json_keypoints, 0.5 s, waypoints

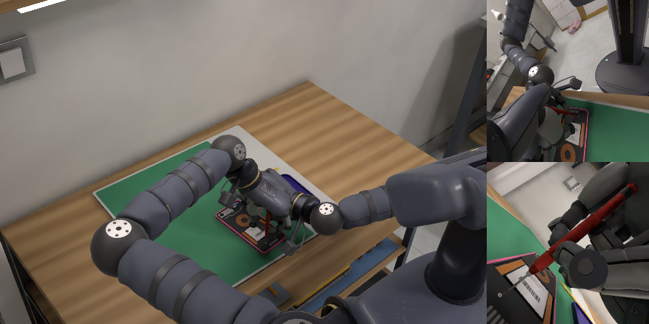R 608 68 836, 73 24 -64, 46 51 73, 0, tips 35 65 102, 20 42 63, 5 40 64, -10 38 59, -22 37 55. L 469 72 851, 5 4 -100, 52 85 6, 0, tips 16 -34 107, 19 -54 108, 6 -45 63, -10 -43 56, -22 -42 51. Base. Camera -283 470 1796, 69 -31 -66, -39 -92 2
{"right": {"points": [520.4, 39.0, 912.4, 603.7, 63.0, 828.8, 612.9, 73.2, 843.3], "thumb": [34.6, 65.1, 102.2], "index": [20.1, 42.3, 63.3], "middle": [5.4, 40.3, 64.3], "ring": [-9.7, 38.0, 58.8], "little": [-22.0, 37.3, 54.5]}, "left": {"points": [462.5, 67.2, 971.2, 474.0, 80.4, 852.0, 463.4, 63.2, 850.8], "thumb": [16.3, -34.1, 106.7], "index": [18.8, -53.9, 108.2], "middle": [6.4, -44.6, 63.3], "ring": [-9.8, -43.0, 56.3], "little": [-21.6, -41.6, 50.8]}, "base": [0.0, 0.0, 0.000]}

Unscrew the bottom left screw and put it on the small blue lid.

{"right": {"thumb": [34.5, 65.2, 102.2], "index": [20.2, 41.8, 64.0], "middle": [5.4, 40.0, 64.2], "ring": [-9.7, 38.0, 58.7], "little": [-21.7, 37.4, 54.7]}, "left": {"points": [462.8, 67.5, 976.1, 474.4, 80.4, 857.0, 463.6, 63.6, 855.8], "thumb": [16.3, -37.1, 104.5], "index": [19.9, -48.7, 105.9], "middle": [6.6, -45.0, 62.8], "ring": [-9.9, -43.0, 56.6], "little": [-21.7, -41.6, 51.7]}}
